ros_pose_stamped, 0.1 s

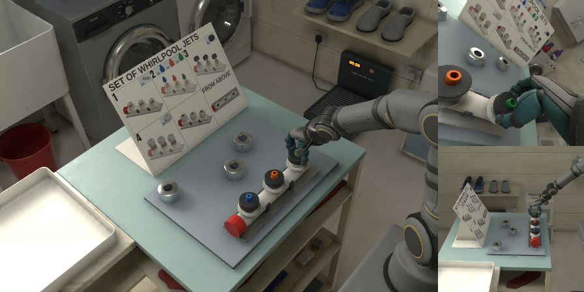R 461 -102 944, -1 1 -100, 93 -36 -1, 44, tips 13 11 104, 18 68 105, 3 68 105. Base. Camera -15 642 1849, 51 -49 -70, -73 -68 -6
pose: {position: {x: 0.4613, y: -0.1023, z: 0.9437}, orientation: {x: -0.825, y: -0.566, z: 0.002, w: 0.005}}
gripper: {position: 0.0442}
thumb: {thumb_x: 0.0131, thumb_y: 0.0110, thumb_z: 0.1043}
index: {index_x: 0.0178, index_y: 0.0680, index_z: 0.1051}
middle: {middle_x: 0.0029, middle_y: 0.0677, middle_z: 0.1051}
base: {forward: 0.0000, left: 0.0000, turn_left: 0.000}

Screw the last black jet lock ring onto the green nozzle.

pose: {position: {x: 0.4608, y: -0.1022, z: 0.9433}, orientation: {x: -0.897, y: -0.441, z: 0.001, w: 0.001}}
gripper: {position: 0.0295}
thumb: {thumb_x: 0.0147, thumb_y: 0.0243, thumb_z: 0.1027}
index: {index_x: 0.0179, index_y: 0.0593, index_z: 0.1042}
middle: {middle_x: 0.0037, middle_y: 0.0610, middle_z: 0.1041}
